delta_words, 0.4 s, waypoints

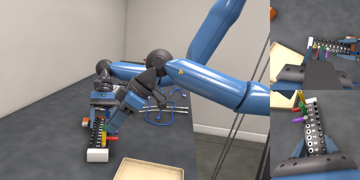R -97 344 651, 4 82 -58, -100 0 -8, 60. L -50 273 521, -54 84 -4, -8 0 100, 23. Camera 375, 2 30 96, 100 -6 0

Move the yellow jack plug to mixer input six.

R right 3 down 24 near 5 tipaway 4 close 12 L right 5 up 1 tipaway 0
